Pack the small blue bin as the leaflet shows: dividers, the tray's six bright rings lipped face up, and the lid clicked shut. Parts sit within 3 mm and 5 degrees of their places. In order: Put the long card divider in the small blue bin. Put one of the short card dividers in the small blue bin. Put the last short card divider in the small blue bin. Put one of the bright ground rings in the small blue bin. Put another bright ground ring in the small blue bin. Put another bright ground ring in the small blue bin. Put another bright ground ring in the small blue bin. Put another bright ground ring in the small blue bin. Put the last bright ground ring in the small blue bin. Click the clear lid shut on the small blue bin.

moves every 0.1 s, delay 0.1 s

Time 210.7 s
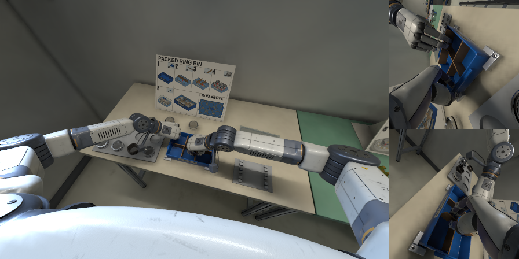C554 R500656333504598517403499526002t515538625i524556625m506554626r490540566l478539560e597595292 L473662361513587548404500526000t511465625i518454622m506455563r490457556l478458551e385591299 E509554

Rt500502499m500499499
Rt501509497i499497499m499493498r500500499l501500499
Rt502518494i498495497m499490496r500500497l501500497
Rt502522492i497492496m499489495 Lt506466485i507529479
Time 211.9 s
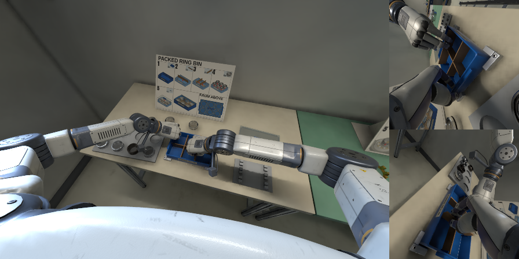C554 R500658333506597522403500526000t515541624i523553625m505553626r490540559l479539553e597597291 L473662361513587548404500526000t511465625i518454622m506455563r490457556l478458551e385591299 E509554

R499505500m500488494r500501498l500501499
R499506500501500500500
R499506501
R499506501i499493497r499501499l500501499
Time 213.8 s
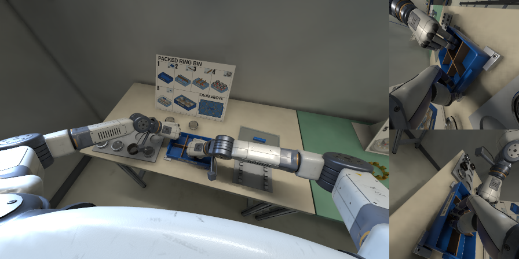C554 R500662332506597525403499526000t515539625i523553625m506552625r490543556l478541551e596600289 L473662361513587548403500526000t511466625i518454622m506455563r490457556l478458551e385591299 E509554

Rt500496500i500505500m501505500 Lt500504499i499495500
R500501500t500494499i500508500m500509499r500500503l500500502 Lt502508499i498486501m500502503r500500503l500501503
Ri500505501m500506500r500499504l500499503 Lt503506499i497482502m500502505r500501504
Rt500497500r500497505l501497504 Lt503503500i498487502m500501507r500502507l501502506
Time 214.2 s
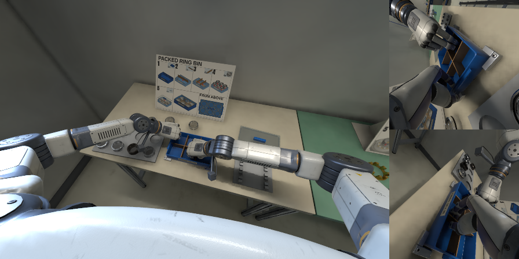C555 R500663332506597525403500526008t515535625i523558625m507558625r490542557l478541552e597600289 L473663361513587548404500526004t511471624i517447623m506456563r490457556l478459551e385591299 E509554

R500499500r500499506l501498505 L500499500
R500490500l500500503 L500492501t501499500i500499501m500500503r500500504l500500503
R500479501r500501503l500501503 L499483502t501503500i500496501m500500502r500500502l500500502
R504468502499503500500i500501500r500500502l501500502 L499474502t501515500i500484500m500500502r500500502l500500502
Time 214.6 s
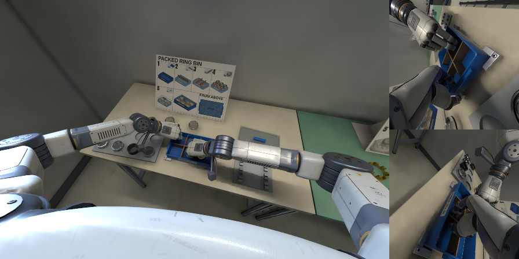C554 R500661332506597525403499526014t515532625i523561626m507561625r490540564l478539557e597600289 L473662361513587548404500526013t514474624i515434625m506457570r490459563l479461557e385591299 E509554

R510464503499506501500t500497500i500504500m499503500l501500502 L498471500500500501500t501520500i500480500m500500502
R519472505498511503500t500493500i500508500m499508500r500500501 L485475498498502502500m500500502r500500502
R528487508497515505500t500493500 L467482496495505504500m500499502r500501501
R534498510497518506500 L453490495493507505500
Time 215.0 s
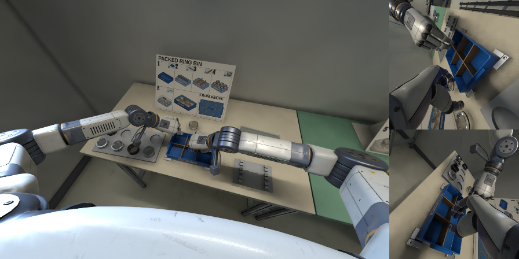C554 R504649333506597523406498533020t515529625i523564625m506565625r490540566l479539559e601595289 L471651361512587548404498527040t515491624i515415626m506457572r490459565l478461559e381586298 E509554

R534500511497519506500 L447496495493508505500
R534500511497519506500 L445500495493508505500m500500501
R534500510497519506500 L444500495492509505500
R534501510497519506500 L445500495492509505500
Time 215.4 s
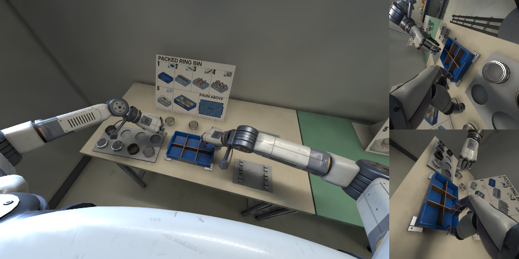C554 R517648338503598517418492557029t515525625i523569626m506569625r490540566l479539559e610596280 L450649358510592538407495537044t515494624i515413625m506456574r490460566l479461559e374579293 E509554

R534500510496520506500e515497481 L445500494492508506500e492486494
R534500510496519506500e514496483 L445500494492508506500
R535500510497519506500e513496483 L444500495492508506500
R534501510497519505500 L445501495492508506500
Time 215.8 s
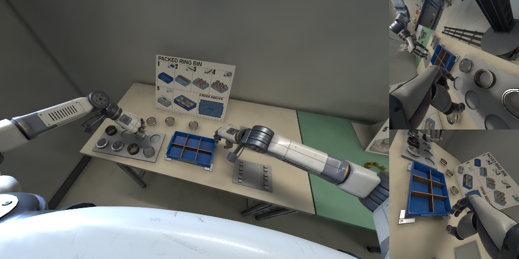C554 R531648341498599512437489577029t515525625i523569626m506569625r490540566l479539559e616595272 L428648356507596527413493549044t515494624i515413625m506456575r490460566l479461559e371574289 E509554

R534500510497519505500 L445500495492508506500
R535500510497519506500 L444500495492508507500
R534500510497519506500 L446500495493508507500
R534500510497519506500 L446500495493508506500
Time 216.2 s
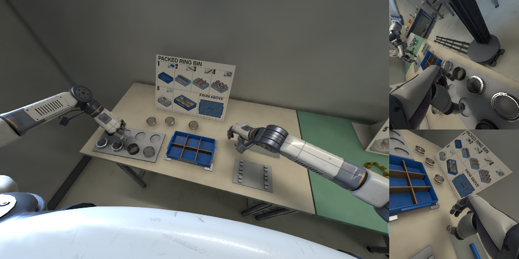C554 R545648345493599509461489591029t515525625i523569626m506569625r490540566l479539559e621594265 L405648353503599516420492559044t515494624i515413625m506456575r490460566l479461559e370572289 E509554

R535500510497519506500 L446501495492508506500
R535501510497519506500 L457506496493507505500
R535501510496520505500 L470513497496505504500
R534500510496519506500 L485513499498503503500
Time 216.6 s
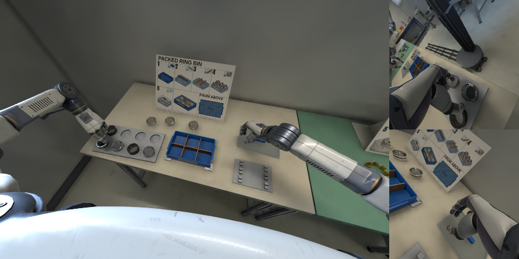C554 R559648349486599507488491599029t515525625i523569626m506569625r490540566l479539559e624593260 L384649350497600507427493568044t515494624i515413625m506456575r490460566l479461559e372573292 E509554

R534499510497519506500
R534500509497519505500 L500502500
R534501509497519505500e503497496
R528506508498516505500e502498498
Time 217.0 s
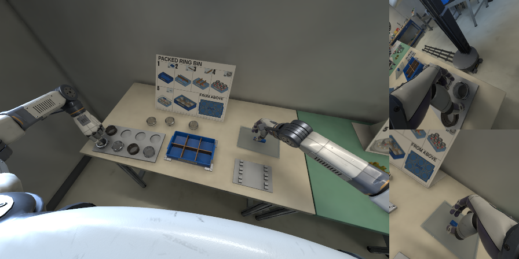C555 R572648353480598507516496599029t515525625i523569626m506569625r490540566l479539559e625593257 L380652350495600505429493570044t515494624i515413625m506456575r490460566l479461559e373575293 E509554

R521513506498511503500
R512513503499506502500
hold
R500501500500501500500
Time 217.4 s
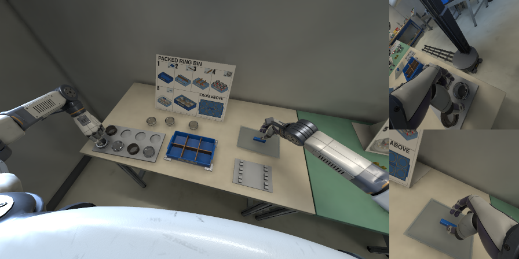C555 R581652356476597508532500595029t515525625i523569626m506569625r490540566l479539559e625593256 L380652350495600505429493570044t515494624i515413625m506456575r490460566l479461559e373574293 E509554

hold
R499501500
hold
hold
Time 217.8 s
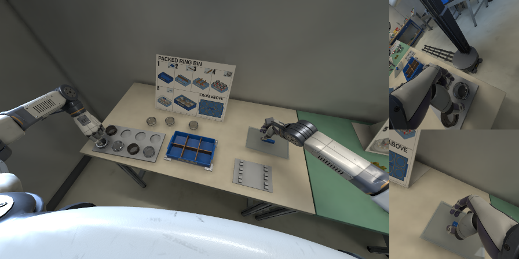C554 R581652356476597508533500594029t515525625i523569626m506569625r490540566l479539559e625593256 L380652350495600505429493570044t515494624i515413625m506456575r490460566l479461559e373574293 E509554

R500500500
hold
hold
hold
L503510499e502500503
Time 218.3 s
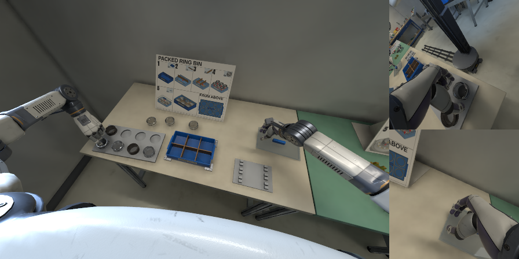C554 R581652356476597508533500594029t515525625i523569626m506569625r490540566l479539559e625593256 L380652350495600505429493570044t515494624i515413625m506456575r490460566l479461559e373574293 E509554

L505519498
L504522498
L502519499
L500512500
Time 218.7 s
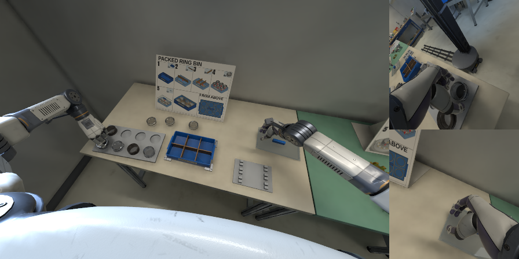C554 R581652356476597508533500594029t515525625i523569626m506569625r490540566l479539559e625593256 L382658349495600505429493570044t515494624i515413625m506456575r490460566l479461559e374576294 E509554

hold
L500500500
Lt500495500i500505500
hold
